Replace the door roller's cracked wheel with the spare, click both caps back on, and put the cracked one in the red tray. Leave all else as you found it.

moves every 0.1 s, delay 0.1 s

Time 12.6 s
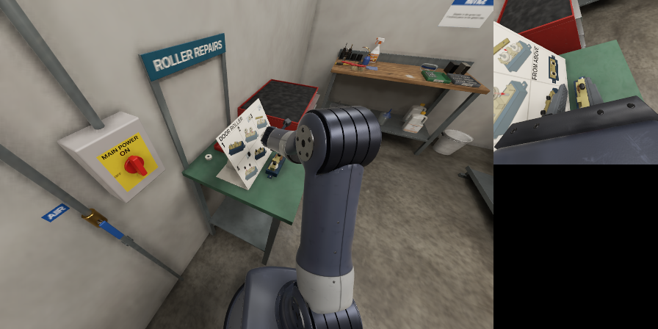C546 R542628409531568566591501458036e534539302

R496515486491502504500
R496513487491501504500
R495510489493501503500
R496507491495501502500
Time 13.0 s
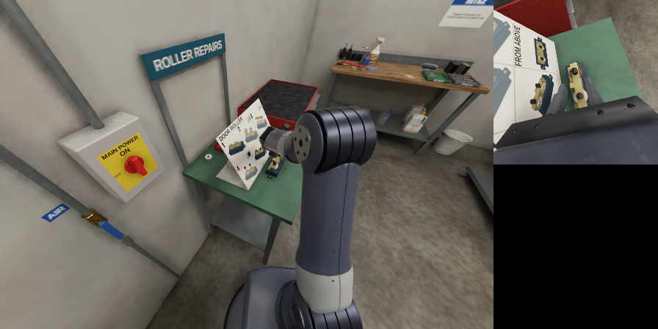C546 R540635403528578556589500455036e534540303

R497505494497500502500
R499502496498500502500
hold
R501499499
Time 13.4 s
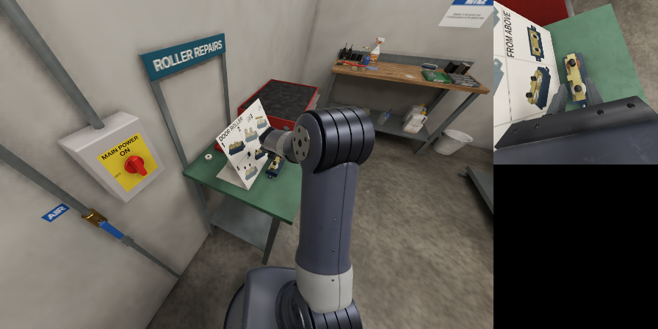C546 R539637401526581552589500455036e534540303

hold
hold
R500508501
R499517502500501500500
R499522503
